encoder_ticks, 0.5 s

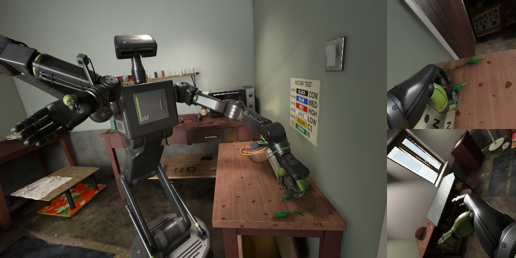R joints -21 133 29 139 -119 110 47, 409 -402 402, 89 -44 -14, -46 -84 -28, 96, tips 15 -12 123, 21 106 124, 4 106 125, -13 107 122, -28 104 102. L joints 64 27 -70 58 62 -48 13, 663 169 17, -2 -5 -100, -95 31 1, 11, tips 17 -29 106, 17 -66 108, 6 -43 74, -10 -40 66, -22 -39 59. Torso joints 401. Base. Camera 908 -408 449, -76 59 -27, 64 76 -13
1809,3562,2383,3627,694,3301,2580,96,15,-12,123,21,106,124,4,106,125,-13,107,122,-28,104,102,2781,2355,1253,2706,2757,1506,2194,11,17,-29,106,17,-66,108,6,-43,74,-10,-40,66,-22,-39,59,401,0,0,2048

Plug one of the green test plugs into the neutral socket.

1809,3562,2383,3627,694,3301,2580,96,15,-12,123,21,106,124,4,106,125,-13,107,122,-28,104,102,2766,2338,1232,2698,2684,1524,2249,11,18,-29,106,17,-65,108,6,-44,74,-10,-40,65,-21,-39,59,401,0,0,2048
